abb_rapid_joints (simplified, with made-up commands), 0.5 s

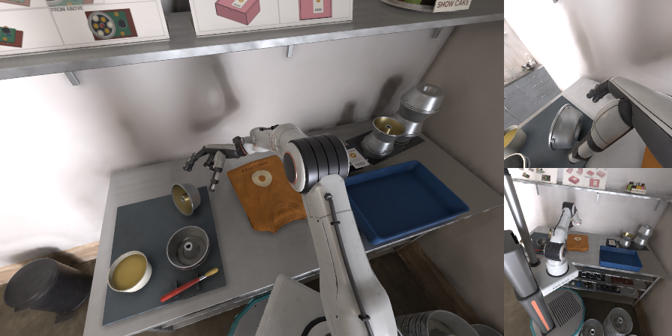R joints -40 53 78 -86 -78 146, 376 606 981, -79 22 -58, 28 96 -2, 135, tips 21 -12 176, 34 145 178, 9 145 178, -14 57 94, -31 55 84. Torso joints 583. Base. Head 26 50. Camera 11 193 1645, 58 28 -77, 44 -90 0
MoveAbsJ [-40.3,52.8,77.5,-85.6,-77.6,145.6], v10, fine, tool0;
g_MoveTo 135.5;
Set_thumb [21.1,-12.0,176.1];
Set_index [34.1,145.0,177.8];
Set_middle [9.2,144.7,177.9];
Set_ring [-13.8,57.4,94.0];
Set_little [-30.6,55.4,84.3];
Set_torso [583.5];
Set_base [0.0,0.0,0.0];
Set_head [26.1,50.0];

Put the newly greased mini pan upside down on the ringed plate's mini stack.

MoveAbsJ [-43.5,51.6,86.0,-81.0,-71.1,136.6], v150, fine, tool0;
Set_thumb [21.2,-11.5,176.6];
Set_middle [9.2,144.8,177.9];
Set_ring [-13.9,56.8,93.8];
Set_little [-30.1,54.7,83.3];
